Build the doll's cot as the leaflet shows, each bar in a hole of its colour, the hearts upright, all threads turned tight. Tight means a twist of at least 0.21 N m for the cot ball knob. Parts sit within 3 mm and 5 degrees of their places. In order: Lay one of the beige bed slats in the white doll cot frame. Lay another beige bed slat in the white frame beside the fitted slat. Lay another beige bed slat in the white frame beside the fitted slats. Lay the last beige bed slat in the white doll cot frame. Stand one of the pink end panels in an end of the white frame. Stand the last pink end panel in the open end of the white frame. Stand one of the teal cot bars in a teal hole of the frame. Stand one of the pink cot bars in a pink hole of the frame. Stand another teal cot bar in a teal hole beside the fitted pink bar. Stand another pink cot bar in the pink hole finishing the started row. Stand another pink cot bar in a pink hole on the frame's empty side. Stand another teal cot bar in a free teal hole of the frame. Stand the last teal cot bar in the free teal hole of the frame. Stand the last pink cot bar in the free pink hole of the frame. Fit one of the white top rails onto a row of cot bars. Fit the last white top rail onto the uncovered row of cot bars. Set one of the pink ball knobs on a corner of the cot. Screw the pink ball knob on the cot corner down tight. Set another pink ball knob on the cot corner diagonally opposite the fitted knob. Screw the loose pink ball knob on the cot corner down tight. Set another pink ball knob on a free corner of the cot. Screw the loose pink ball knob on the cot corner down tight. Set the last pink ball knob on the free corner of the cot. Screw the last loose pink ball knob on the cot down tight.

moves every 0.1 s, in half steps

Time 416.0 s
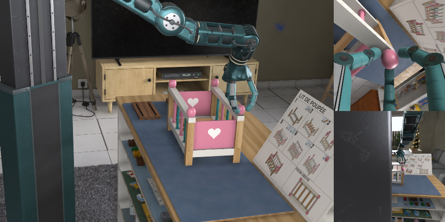C521 R568646634517596478558472423035t500474652i522513652m478513652e506571621

R499502496500388500500
R499502496500386500500
R502502498500388500500
R502500498500388500500
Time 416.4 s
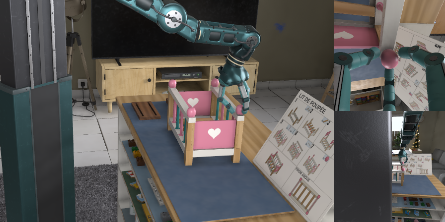C521 R568646634528596498596472492037t500473652i523513652m477513652e506570621

R502502498498386500500
R502504498498386500500
R504502499500386500500
R504502499500388500500
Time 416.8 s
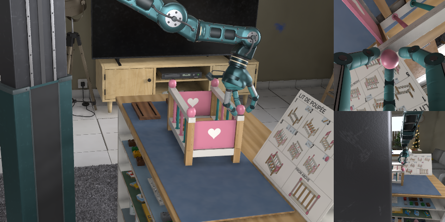C521 R568646634520596520568472567037t500473652i523513652m477513652e506570621

R504502499500388500500
R504504501500386500500
R504504501498386500500
R505502503498388500500
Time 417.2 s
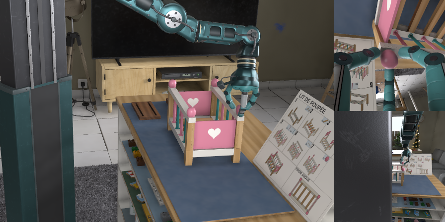C521 R568646634498596528495472596037t500473652i523513652m477513652e506571622

R505502503500388500500
R505502503500386498500
R505502503502388498500
R503504503500388500500
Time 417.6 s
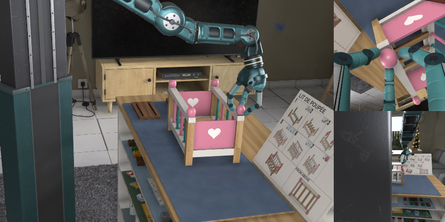C521 R569646634478596517424472559037t500473652i523513652m477513652e505573622

R502504502500386500500
R503502503500394500500
R502502500500434498500
R502502500
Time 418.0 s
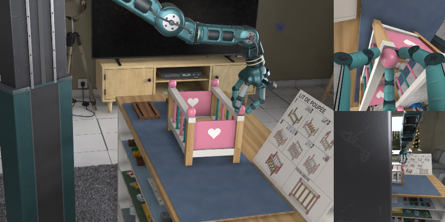C521 R569646635473596498404473496037t500473652i523513652m477513652e504573621

R500504498500496500500
hold
hold
Rt500502500i498499500m502499500
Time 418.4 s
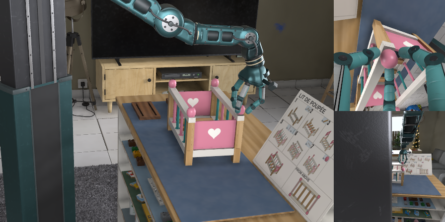C521 R569646634473596498404473494037t500473652i523513652m477513652e504574621

Rt500505500i496498500m504498500
Ri496498500
Rt500505500i496497500m504498500
Rt500501499i498499499m501499499
Rt500504498i494497497m505497497
Rt500508496i490494495m510494495
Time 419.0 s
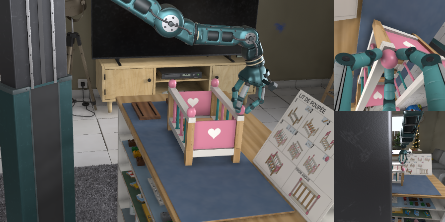C521 R569646634473596498404473495027t500478652i518511652m482511651e504574621

Rt500511496i488493494m512493494
R502502500500506500500t500510496
R502502500500534500500
R500502498500566500500
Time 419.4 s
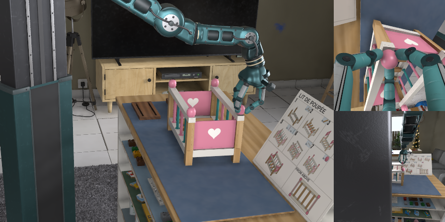C521 R569646634473596503404473511025t500479652i518510652m482510651e504573621

R499502496500592502500
R499502496500608502500
R497502497500616500500
R498500498500616498500
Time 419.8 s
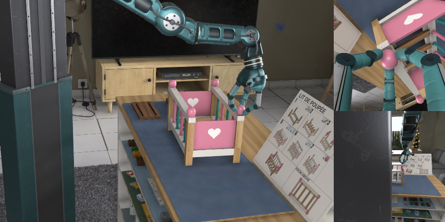C521 R569646634483596522442472577025t500479652i518510651m482510651e505572621

R496502499500618500500
R496502501500618502500
R496502501500616502500
R497502503500616500500
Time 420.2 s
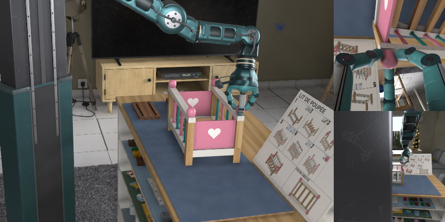C521 R568646634506596527522472593025t500479652i518510651m482510651e506571622

R497500503500616500500
R497502503500616500500
R499502504500616502500
R499502504502616502500
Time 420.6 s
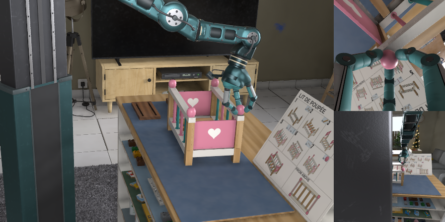C521 R568646634525596512586473543025t500479652i517510651m482510651e507569622

R501502504502616500500
R501502504500616500500
R501502504500618500500
R503502503500618500500
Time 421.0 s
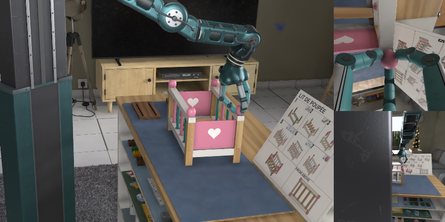C521 R568646634525596488588472461025t500479652i518510651m482510651e507570621

R503502503500618500500
R505502503502616500500
R504502501502616498500
R504502501500616498500
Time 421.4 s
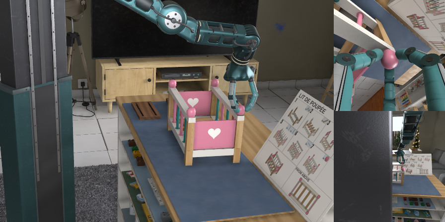C521 R568646635507596473527472408025t500479652i518510652m482510651e506571621

R506502501500618498500
R506502499500618498500
R505502497500616498500
R503502497500618498500
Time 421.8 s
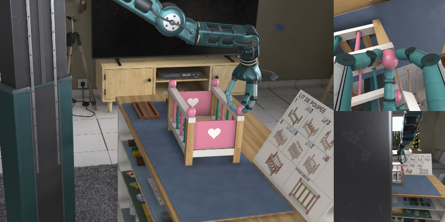C521 R569646635484596478446472420025t500479652i518510652m482510651e505573621

R503502497498618498500m510493495
R503502497498608500500
R503502497500568498500
hold
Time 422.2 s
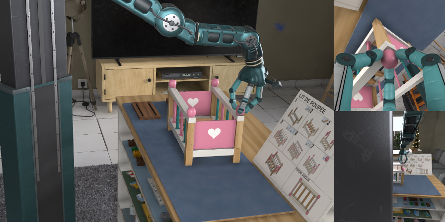C521 R569646634474596492409473468025t500479652i518510652m482510651e505573621

R502502500498504498500
Ri489493494m510493495
Rm510493495
Rt500507497i492495496m508494496
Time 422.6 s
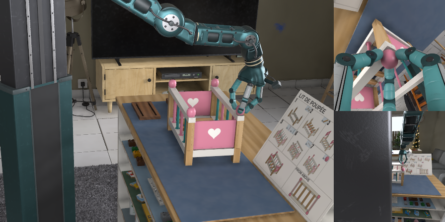C521 R569646634474596491409473469025t500479652i518510651m482510651e504573621

R500502500500494500500t500502499i497498499m503498499
R500502502498484500500t500499500i501500500m499500500
R500502502498448500500t500499500m499501500
R498502502500408500500t500498500i501501500m498501500
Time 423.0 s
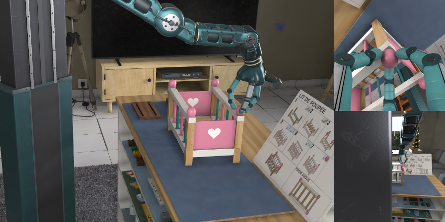C521 R569646635478596484421472445029t500477652i520511652m481511652e505573621

R497502503500390500500t500498500i502501500m498501500
R497502503500386500500
R498502500500386502500
R500502500500386502500
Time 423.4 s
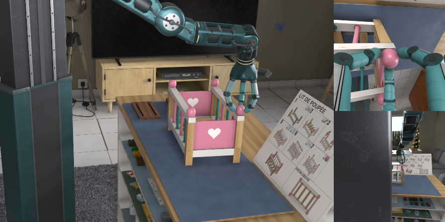C521 R568646635494596473480472406032t500475652i521512652m479512652e505573621

R500502500500388500500
R498502498500388500500t500499500i501501500m499501500
R497502497500386500500m498501500
R497502497500386500500t500499500
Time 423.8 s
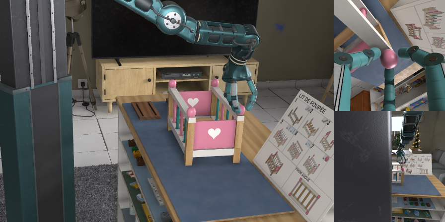C521 R568646635520596480565472430035t500474652i522513652m478513652e506571621

R497502497500386502500
R499502496500388502500
R502502498500388500500t500499500i501500500
R502502498500388500500
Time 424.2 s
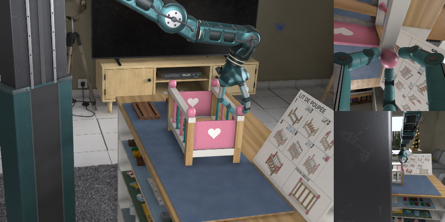C521 R568646634528596501596472503036t500474652i523513652m477513652e506570621

R502502498500386500500
R503502497500386500500
R504502499498386500500
R504502499498388500500
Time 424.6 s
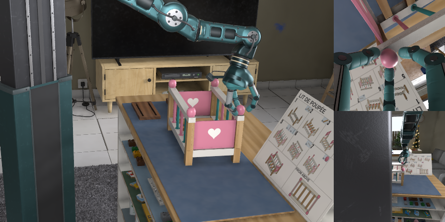C521 R568646634518596522561472574036t500473652i523513652m477513652e507570621

R504504501500388500500
R504504501500388500500
R504502501500386500500
R504502501500386500500
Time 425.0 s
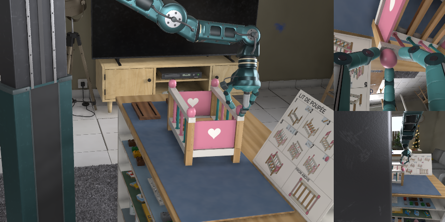C521 R569646634495596528485472595036t500473652i523513652m477513652e506570622

R504502501500388498500
R505502503500388498500
R505504503500386500500
R505504503500386500500
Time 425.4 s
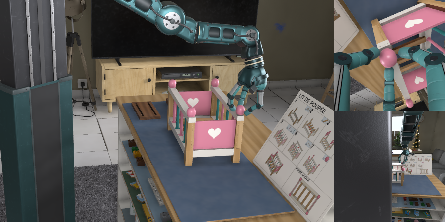C521 R569646634476596514418472551036t500473652i523513652m477513652e505572622

R503502503500388500500
R501502504500396498500
R502504502500434498500
hold
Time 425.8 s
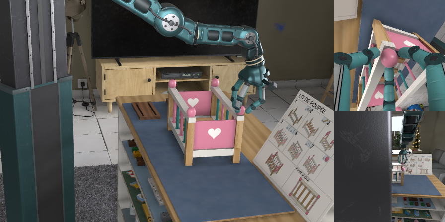C521 R569646635473596498404473495036t500473652i523513652m477513652e504573622

R502502498502496500500
hold
hold
Rt500502500i498499500m501499500
Rt500504500i496498500m503498500
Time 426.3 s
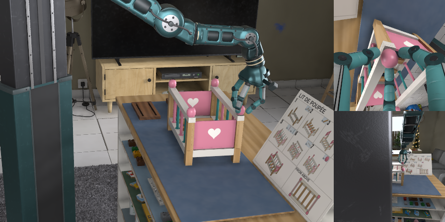C521 R569646634473596499404473494036t500474652i523513652m477513652e504574621

hold
Rt500504500i496498500m503498500
Rt500504500i496498500m503498500
Rt500499501i499500500m501500501
Rt500502499i495497498m503498499
Rt500506497i491495495m508495496
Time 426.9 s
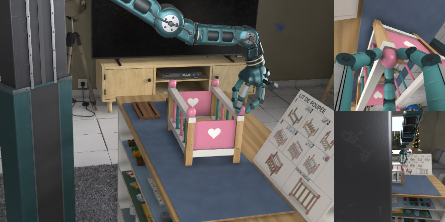C521 R569646634473596499404473494028t500477653i519511653m481511652e504574621

R500502500500506500500t500510496i488493494m511494494
R500502498500534500500
R500502498500566502500t500507497i491495496m508495496
R499502496500592502500t500506497i492495496m507496496
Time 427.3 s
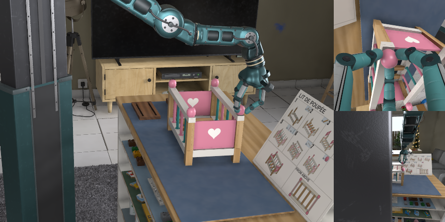C521 R569646634473596503404473511026t500478652i518510652m482510651e504574621

R497502497498608500500m508495496
R497502497498616500500t500508497i490494495m509494496
R498502498500616500500t500509497i489493495m511493495
R496502499500616500500t500509496i488493494
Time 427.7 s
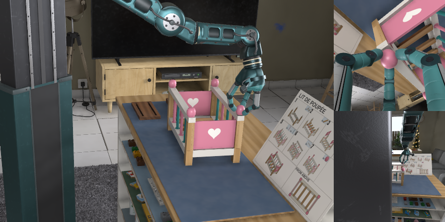C521 R569646634483596522442472577026t500478651i518510652m482511651e505573621

R496502499500616500500m511493494
R496502501500618502500
R497502503500618502500
R497502503500616502500
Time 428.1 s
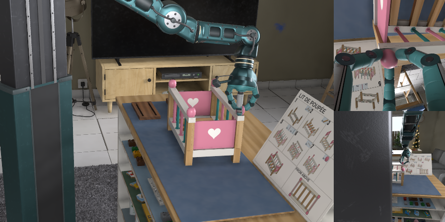C521 R568646634507596527522472593025t500479651i518510652m482510651e506571622

R497500503500616500500
R498502502500618500500
R499502504500616500500
R501500504502616500500
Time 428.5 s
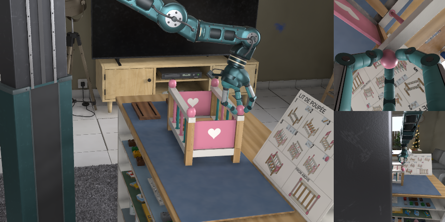C521 R568646634526596509590472533025t500479651i518510652m482511651e506570622

R501502504502616500500
R503502503500616500500
R503502503500616500500
R503502503502618500500
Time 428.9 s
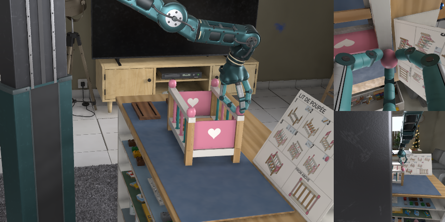C521 R568646635524596486583472452025t500479651i518510652m482511651e506570622

R504502501502618500500
R504502501502616500500
R504502501500616500500
R504502499500616500500
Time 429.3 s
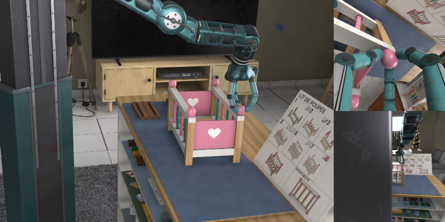C521 R569646635504596473516472405025t500479651i518510652m482510651e506571621

R504502499500618498500
R503502497500618498500
R503502497498616498500
R503502495498616500500
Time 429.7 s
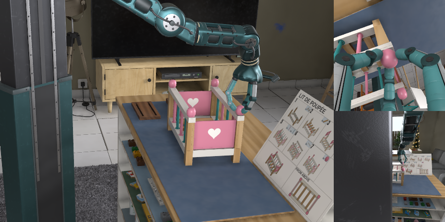C521 R569646634482596479437472427025t500479651i518510652m482510651e505573621

R503502495498608498500
R502502498498568498500
R500502500498526498500m511492495
Rm511492495
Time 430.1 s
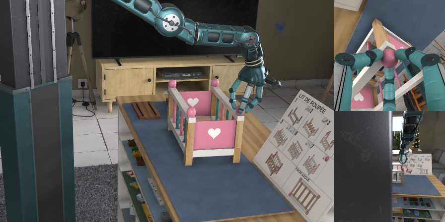C521 R569646634474596491409472468025t500479651i518510652m482510651e505573621

Rm511492495
Rt500506498i491495496m508494496
R500502500498494500500t500502500i497498499m503498499
R500502500498482500500t500499500i501500500m499500500
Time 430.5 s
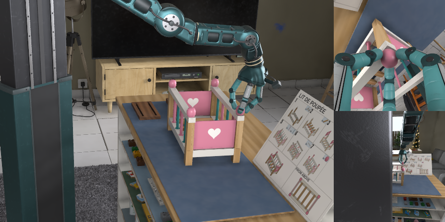C521 R569646634474596490410472466027t500478652i519511652m482510652e505573621

R498502502500444500500m499501500
R497502503500408500500t500498499i501501499m498501499
R498502502500390500500
R498502502500386500500
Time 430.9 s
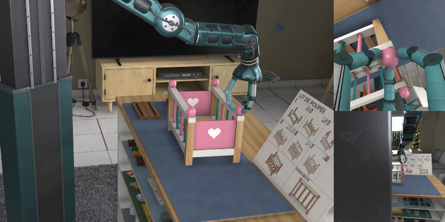C521 R568646635486596476451472417031t500476651i521512652m480511651e505573621

R498502500500386500500
R498502500500386500500t500501500
R498502500500386500500
R498502498500388500500
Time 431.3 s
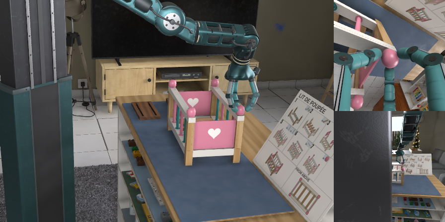C521 R568646635509596474531472409031t500476651i521512651m480512651e505572621

R497502497500388500500t500499501i501501501m499501501
R497502497500388502500
R499502496500386502500
R502502498500386500500t500499500i501501500m499501500
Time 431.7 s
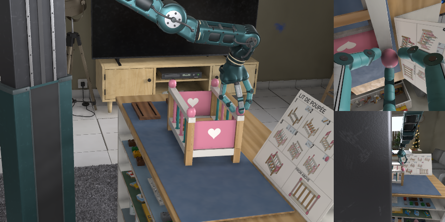C521 R568646634524596487584472454033t500475652i522513652m479512652e506571621

R502502498500388500500t500499500m499501500
R500502498500388500500t500498501
R502502498500388500500m499501501
R502502498500386500500
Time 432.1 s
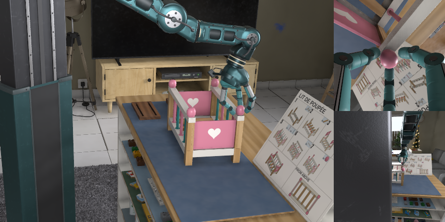C521 R568646634526596510590472532036t500473653i523513652m478513652e506570621

R504502499498386500500
R504504499498388500500
R504502501500386500500
R504502501500388500500
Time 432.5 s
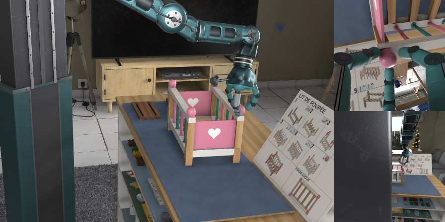C521 R568646634507596527525472593037t500473653i523513652m477513653e506570622

R504502499500388500500
R506502501500386500500
R504504501500386498500
R505504503500388498500
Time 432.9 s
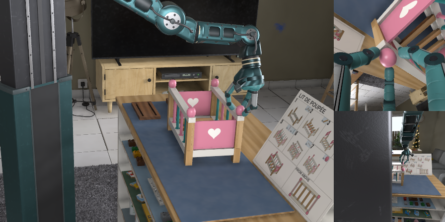C521 R568646634484596523447472580037t500473653i523513652m477513653e505572622

R503504503500388500500
R503502503500388500500
R503502503500388500500
R503502503500394498500
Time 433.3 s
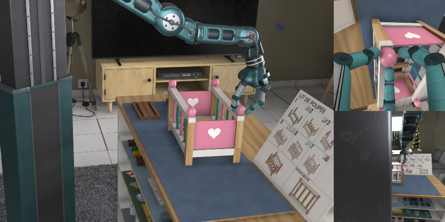C521 R569646635472596503405472513037t500473653i523513652m477513653e505573622

R504502501500434498500
R502504498500476500500
hold
hold
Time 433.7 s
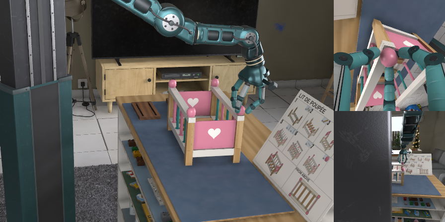C521 R569646635472596498404472494037t500473653i523513652m477513653e504573621

hold
hold
Rt500506500i496498500m505497500
hold
Rt500506500m505497500
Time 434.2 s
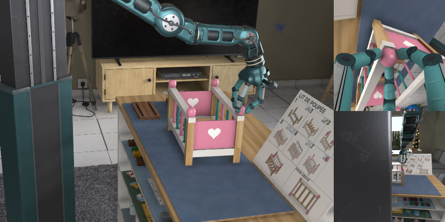C521 R569646634472596498404472495029t500477653i520512652m481511653e504573621

Rt500502499i499500500m501499499
Rt500506497i495497497m505497497
Rt500510496i489494495m511494495
Rt500512495i487492494m513492494
hold
R500502500500518500500
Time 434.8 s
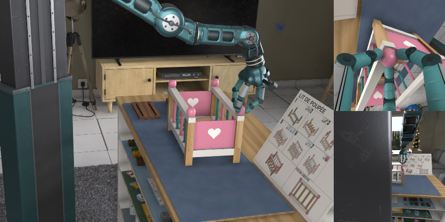C521 R569646635472596498404472496025t500478652i519511652m483510652e504573621

R499502496500550500500
R499502496500580500500i488493494
R497502495500602500500
R497502495500614500500
